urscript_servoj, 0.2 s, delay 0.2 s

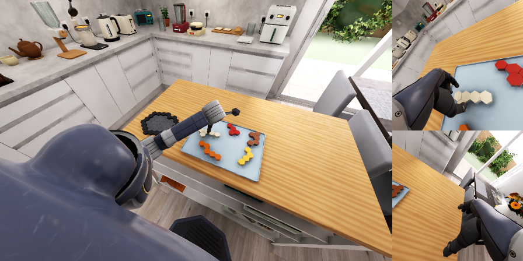R joints 55 90 -53 97 70 -98 34, 514 -269 1156, 0 0 -100, 100 0 0, 96, tips 15 -12 123, 21 106 124, 4 106 125, -13 107 122, -28 104 102. L joints 45 45 -66 104 7 -107 68, 505 264 921, 1 1 -100, -71 -70 -1, 26, tips 15 -18 124, 15 -75 125, 6 -44 74, -10 -40 66, -21 -39 59. Torso joints 578. Base. Head 35 50. Camera 97 44 1435, 53 37 -76, 58 -82 0
servoj([0.9626, 1.5667, -0.9180, 1.7014, 1.2284, -1.7071, 0.5953]) # right
rq_move(0) # right
set_thumb([0.015, -0.012, 0.123]) # right
set_index([0.021, 0.106, 0.124]) # right
set_middle([0.004, 0.106, 0.125]) # right
set_ring([-0.013, 0.107, 0.122]) # right
set_little([-0.028, 0.104, 0.102]) # right
servoj([0.7821, 0.7825, -1.1541, 1.8201, 0.1203, -1.8650, 1.1899]) # left
rq_move(185) # left
set_thumb([0.015, -0.018, 0.124]) # left
set_index([0.015, -0.075, 0.125]) # left
set_middle([0.006, -0.044, 0.074]) # left
set_ring([-0.010, -0.040, 0.066]) # left
set_little([-0.021, -0.039, 0.059]) # left
set_torso([0.578])
set_base([0.000, 0.000, 0.0000])
set_head([0.6179, 0.8674])

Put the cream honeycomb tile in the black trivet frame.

servoj([0.9621, 1.5681, -0.9171, 1.7003, 1.2293, -1.7079, 0.5951]) # right
servoj([0.8118, 0.7175, -1.2105, 1.7807, 0.0606, -1.7886, 1.2132]) # left
set_ring([-0.009, -0.040, 0.066]) # left
set_base([0.000, 0.000, 0.0001])
